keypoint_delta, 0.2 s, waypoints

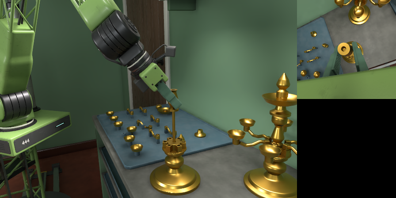R 69 179 605, 61 78 13, 21 0 -98, 30. Base. Camera 1170, -1 25 97, 100 5 0

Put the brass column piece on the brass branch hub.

R500542500503500487497500513 B500500500
